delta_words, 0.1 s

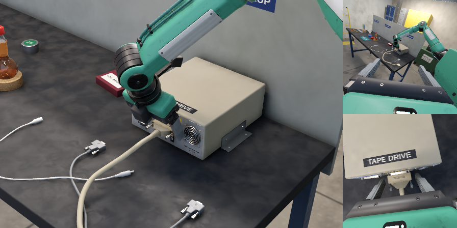R -2 681 997, 28 90 34, 77 0 -64, 86. L -37 391 225, 6 16 99, 99 -13 -4, 110. Camera 1549, 1 54 84, 100 -2 0

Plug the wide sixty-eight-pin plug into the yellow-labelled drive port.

R left 4 up 13 near 4 tipaway 0 L away 1
